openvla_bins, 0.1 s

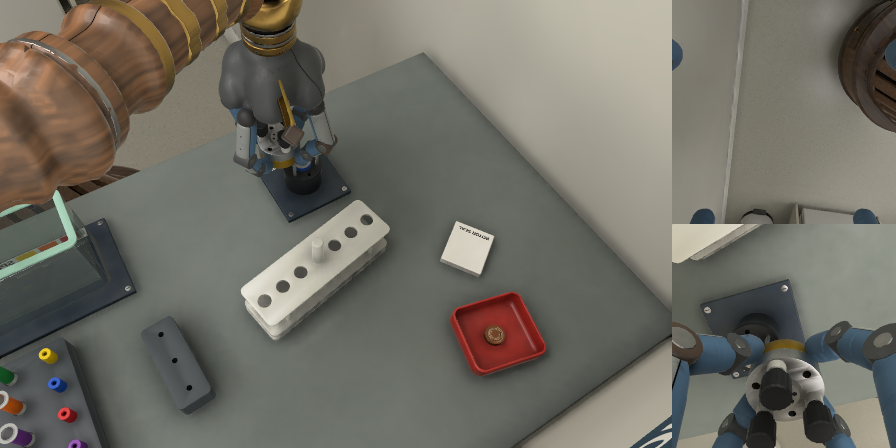R -78 -111 731, -3 51 86, -87 -44 23, 52, tips 0 -35 178, 36 0 178, 0 36 178, -35 0 178. L -176 -543 982, -2 51 86, -6 86 -51, 195, tips 0 110 179, 110 0 179, 0 -110 179, -110 0 179. Base. Camera 688, 2 -50 -86

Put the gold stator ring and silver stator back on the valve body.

134 126 130 128 128 128 48 128 128 128 128 128 128 128 128 128 128 128 128 128 128 128 128 128 128 255 128 128 128 128 128 128 128 128 128 128 128 128 128 128 128
